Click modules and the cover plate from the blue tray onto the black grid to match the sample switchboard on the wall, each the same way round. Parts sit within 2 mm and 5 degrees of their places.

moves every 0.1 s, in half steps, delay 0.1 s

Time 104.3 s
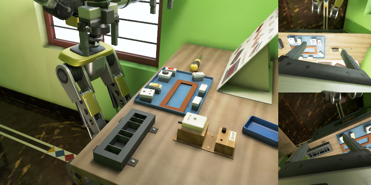C531 R476566427500600500560500580110e406496438 L526551498500600500560500580110e558508562

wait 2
R497500498500504500500
R491498492501510498500
R483498486501516496500
R477498480502522494500
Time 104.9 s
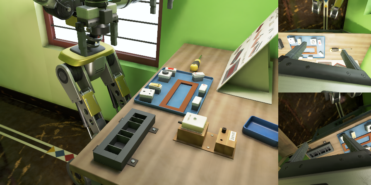C531 R474565425502600500567498574110e404497438 L526551498500600500560500580110e558508562

R473500480503526495500e462526496
R469502478504530493500e458534494
R465506477507536493500e453540495
R464510479507540493500e453546495
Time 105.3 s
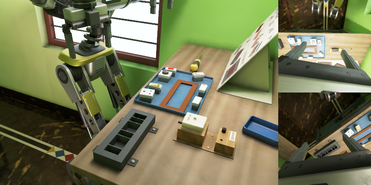C531 R467566420508600503583491556110e395504438 L526551498500600500560500580110e558508562

R466516483510540492500e454554494
R471522486514540493500e456562490
R475528491516542494500e463570488
R483534496518540495500e469578485
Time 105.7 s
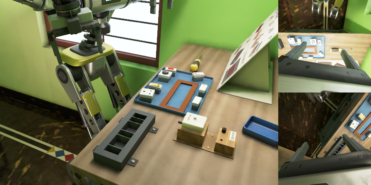C531 R462570418515598509594483531110e385517436 L526551498500600500560500580110e558508562

R495538504519538496500e480578482
R508540510521534497500e494582477
R520540518522530500500e506584473
R531540522521526501500e518582469
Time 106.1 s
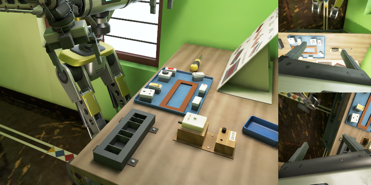C531 R463578420521596520598478503110e383535431 L526551498500600500560500580110e558508562

R540536526518522505500e534576467
R549528532514518507500e545568465
R554524535511514509500e556556465 Le500500500
R557518537507510512500e565544466
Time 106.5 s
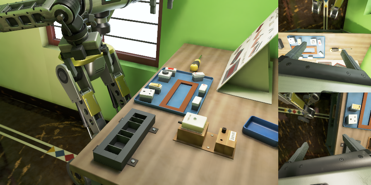C531 R472585426520594528598483487110e392549424 L526551498500600500560500580110e558508562

R559510538501508513500e577530467
R557504537498508513500e579518470
R552498534494508513500e576508475
R548496529490506512500e571496479
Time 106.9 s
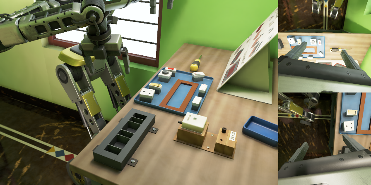C531 R486586435511596525598494481110e409554418 L526551498500600500560500580110e558508562

R545494527485504512500e573486483
R538490522483506511500e565484488
R532488521482506510500e560478492
R528490516483504508500e554474495
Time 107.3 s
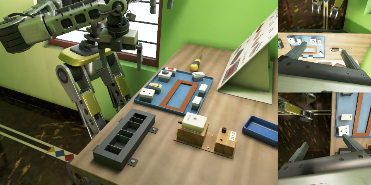C531 R493584439503599512598499478110e423550415 L526551498500600500560500580110e558507562

R524490511484504506500e547476497
R518490509485504505500e539478499
R513490506486504503500e528482501
R509494504490502501500e521488501
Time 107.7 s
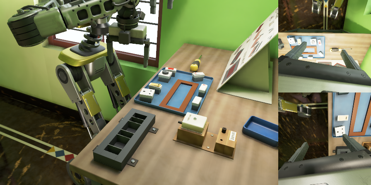C531 R497582441500600502597500475110e431546414 L526551498500600500560500580110e558508562

R506496502494502501500e513490502
hold
hold
hold
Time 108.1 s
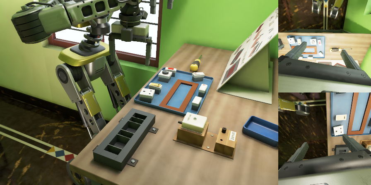C531 R498582441500600500597500474110e433544415 L526551498500600500560500580110e558508562

R512504493 L497520505
R525512483500500500466 L492544512
R540524471 L489570517
R548536462500500500460 L487586520
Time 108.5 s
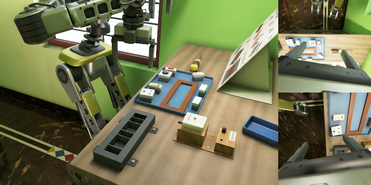C531 R502584438500600500597500474079e436546415 L525560500500600500560500580110e560511563

R548540462501500498478 L483596522e517532507
R542538468 L482602524e517534504
R528532480 L481604526e517538499
R513528492 L484602525e516542494
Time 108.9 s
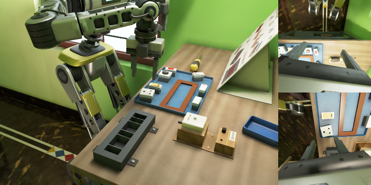C531 R511592431500600501597500474057e441549416 L521581505500600500560500580110e564519563

R504516498 L485596523e513540492
L484588521
R500500500 L486572517
R500500500 L491552513
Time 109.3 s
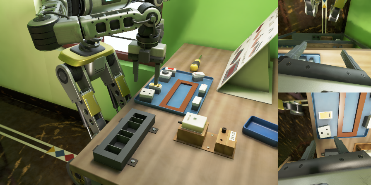C531 R512595431500600500597500474057e442550416 L518600510500600500560500580110e566527561

L496528507
hold
hold
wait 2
R503512507500498500500
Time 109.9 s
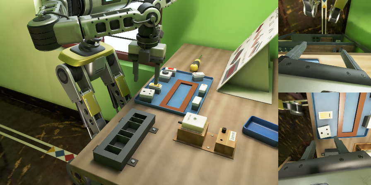C531 R512595431500600500597500474057e442550416 L517603511500600500560500580110e566529560

R507526514
R509538515
R508540510
R501540506
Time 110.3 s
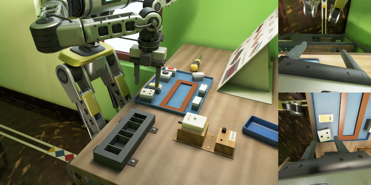C531 R513602433500600500597500475057e443553416 L517603511500600500560500580110e566529560

R501534503
R500526500
R501518498
hold
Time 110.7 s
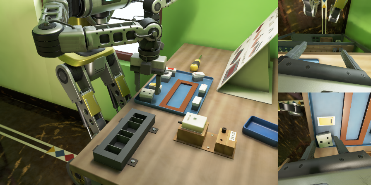C531 R513607434500600500597500475057e443556416 L517603511500600500560500580110e566529560

R500502500
hold
hold
R500500500499500502460
R500500500499500502460
